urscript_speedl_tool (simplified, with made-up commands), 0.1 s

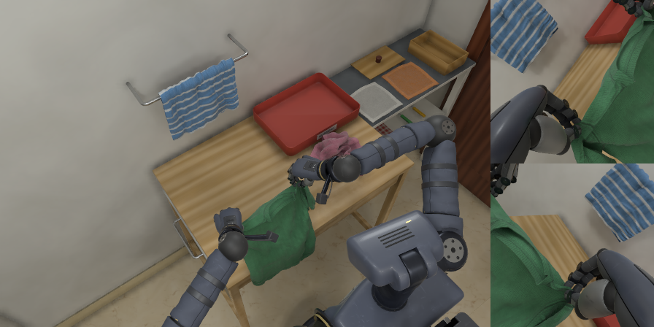R 82 1056 667, -9 99 14, -84 -16 51, 0, tips 14 45 122, 20 58 125, 3 59 125, -13 53 122, -28 54 109. L -118 1076 531, -9 98 15, 13 16 -98, 0, tips 17 -45 122, 22 -57 126, 5 -53 125, -13 -49 122, -28 -51 109. Base. Camera 2099, -7 81 58, 100 8 0

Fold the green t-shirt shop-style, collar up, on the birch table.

right: speedl(in_tool([0.000, 0.000, 0.000, 0.00, 0.00, 0.00]), a=5)
right: rq_move(255)
right: set_thumb([0.000, 0.000, 0.000])
right: set_index([0.000, 0.000, 0.000])
right: set_middle([0.000, 0.000, 0.000])
right: set_ring([0.000, 0.000, 0.000])
right: set_little([0.000, 0.000, 0.000])
left: speedl(in_tool([0.000, 0.000, 0.000, 0.00, 0.00, 0.00]), a=5)
left: rq_move(255)
left: set_thumb([0.000, 0.000, 0.000])
left: set_index([0.000, 0.000, 0.000])
left: set_middle([0.000, 0.000, 0.000])
left: set_ring([0.000, 0.000, 0.000])
left: set_little([0.000, 0.000, 0.000])
set_base([0.202, 0.000, 0.00])
